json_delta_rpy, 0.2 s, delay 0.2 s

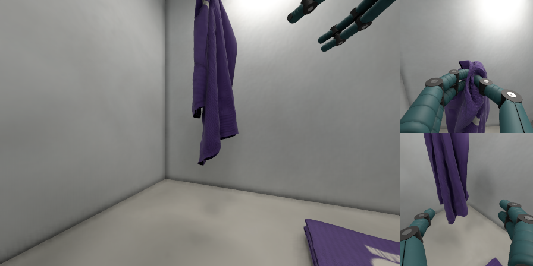R 490 -162 512, 74 62 -25, 64 -77 -1, 114, tips 0 -65 147, 12 65 148, -12 65 148. L 611 85 770, 96 -29 -2, -29 -96 2, 3, tips 0 18 144, 12 -2 145, -12 -3 146. Base. Head 10 0. Camera 197 16 309, 99 17 0, 17 -99 0

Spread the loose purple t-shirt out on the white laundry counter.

{"right": {"position": {"x": 4.4, "y": 16.6, "z": -22.3}, "rotation": {"roll": -1.1, "pitch": 0.9, "yaw": -2.1}, "grip": 0.82, "thumb": {"thumb_x": 0.0, "thumb_y": 3.5, "thumb_z": 0.6}, "index": {"index_x": 0.0, "index_y": -5.1, "index_z": 0.8}, "middle": {"middle_x": 0.0, "middle_y": -5.1, "middle_z": 0.8}}, "left": {"position": {"x": 6.8, "y": 1.0, "z": 1.7}, "grip": 0.00}}
